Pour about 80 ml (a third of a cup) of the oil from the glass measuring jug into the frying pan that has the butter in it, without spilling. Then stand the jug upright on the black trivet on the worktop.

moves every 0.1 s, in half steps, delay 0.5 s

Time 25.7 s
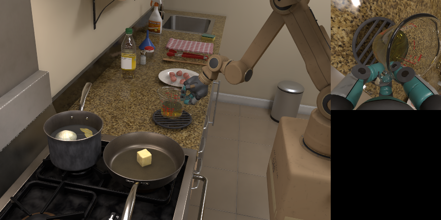C530 R532678591448584514473468591006t500487617i512507620m489507620e601555541

R502504499i472489472m525492477
Ri472489472m525492478
Rt501515487i472489472m525493478
Ri472489472m525493478
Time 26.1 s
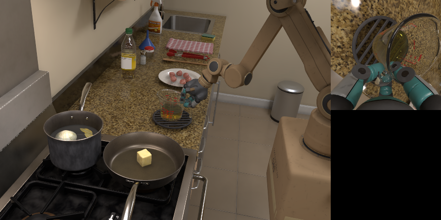C530 R532681591447584514474469591006t500487617i512507620m489507620e599557543

Ri472489472m525493478
Rt500515488i473488473m524492479
R498506501499500498500t500507495i486494490m512495492
Rt500499500i499500500m501500500
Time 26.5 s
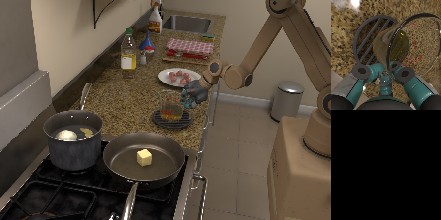C530 R533682591447584514474468591005t500487617i512507620m489506620e599558543

Ri501500498m499501498
Rt500499500i503502498m497502498
Rt500499500i504502499m496502499
Rt500498500i502501497m498501498
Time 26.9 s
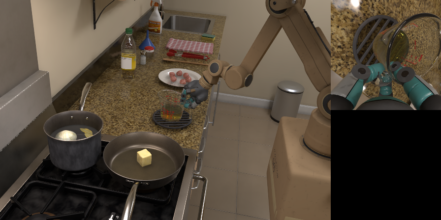C530 R533682591447584514474468591005t500487617i512507620m489506620e599558543

Rt500493501i505503498m495503499
Rt500489501i509505499m491505500
Rt500486502i512507501m487507501
Rt500486502i513508502m486508502
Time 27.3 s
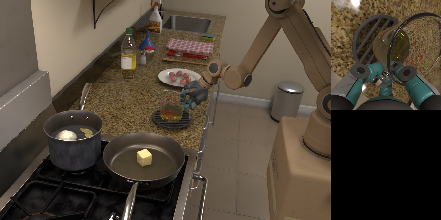C530 R532683591448584514474469591009t500485617i514508620m487507620e599558543

Rt500489501
hold
hold
Rm498501500
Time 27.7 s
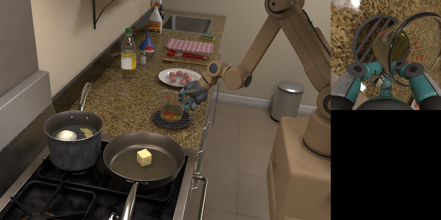C530 R532683591448584514474469591020t500479618i518510617m483510618e599558544

R499492498
R499480498
R502464499
R502450499t500499500i501500500
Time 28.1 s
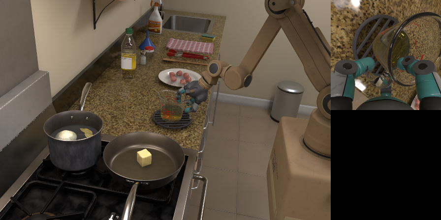C530 R532683591448584514474469591048t500465619i530517619m470517619e599558544

R502438499t500496500i504502500m496502500
R503430497t500492500i507504500m493504500
R507426496502500508500t500490500i509505500m491505500
R515426493506500519500t500489500i510506500m490506500
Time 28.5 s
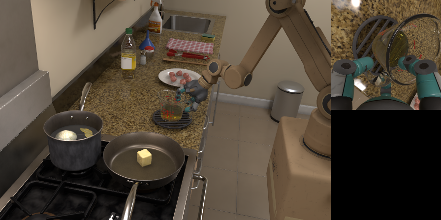C530 R532681591448584514474469591051t500464619i531518619m469518620e599557543

R520432491509500529500t500489500i511506500m489506500
R527444487510500532500t500488500i511506500m489506500
R536452482509500535500t500488500i511506500m489506500
R545456477509500535500t500488500i511506500m489506500
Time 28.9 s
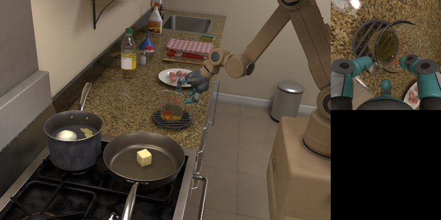C530 R533668590448584513473469591058t500460619i534520620m466520620e606549536

R548462474507500527500t500488500i511506500m489506500
R547470475505500517500t500489500i511506500m489506500
R532482483t500489500i511506499m489506499
R515492493501500504500t500489500i511506499m490506499
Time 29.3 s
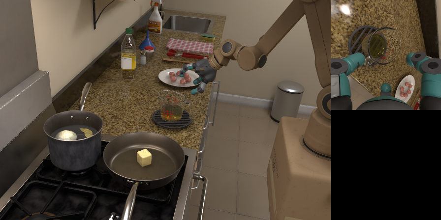C530 R537654588434573517479460589084t500447619i545526620m455526620e615541529

Rt500491500i509505499m491505499
Rt500494500
Ri502501500
hold
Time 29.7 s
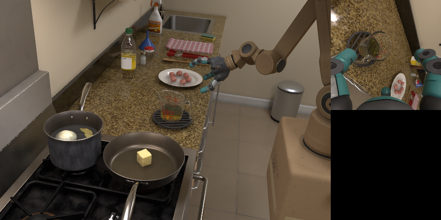C530 R546646583422559521488453587113t500432620i558533620m442533620e623537525

hold
hold
hold
hold
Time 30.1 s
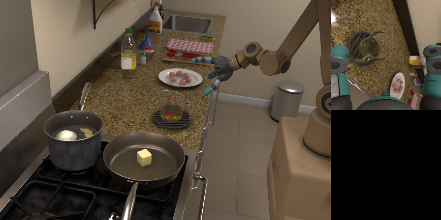C530 R548645583421557521489452587133t500420620i569540619m431540619e624537524

hold
hold
hold
hold
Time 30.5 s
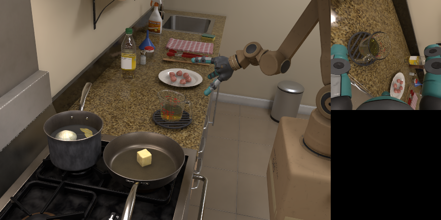C530 R548645583421557521489452587133t500419620i570540619m430540619e624537524

hold
hold
hold
hold
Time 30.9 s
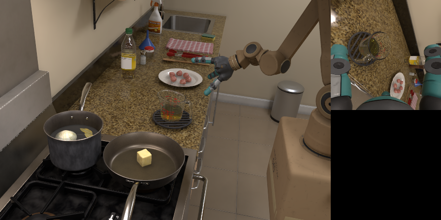C530 R548645583421557521489452587133t500419620i570540619m430540619e624537524

hold
hold
hold
hold
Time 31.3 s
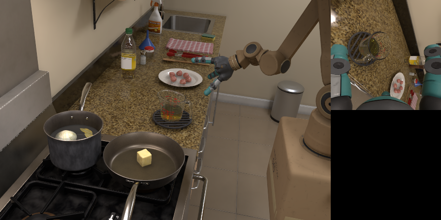C530 R548645583421557521489452587133t500419620i570540619m430540619e624537524

hold
hold
hold
hold
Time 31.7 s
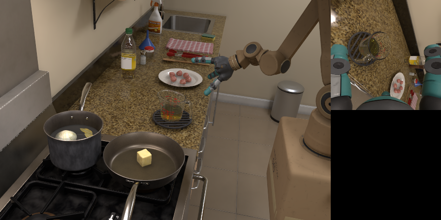C530 R548645583421557521489452587133t500419620i570540619m430540619e624537524

done
